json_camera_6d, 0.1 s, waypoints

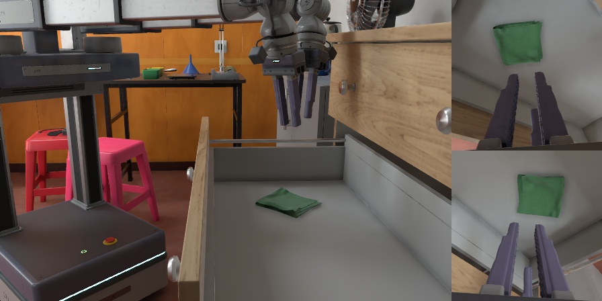R 135 -64 828, 18 92 34, -70 -13 70, 20. L 173 -86 896, -10 99 3, 72 9 -69, 20. Camera 922, 0 -97 -26
{"right": {"position": [0.135, -0.064, 0.828], "rotation": [-0.694, 0.364, -0.621, -0.698, -0.130, 0.704], "gripper": 0.020}, "left": {"position": [0.173, -0.086, 0.896], "rotation": [0.685, 0.052, 0.727, 0.721, 0.094, -0.686], "gripper": 0.020}}

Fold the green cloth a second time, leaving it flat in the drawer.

{"done": true}
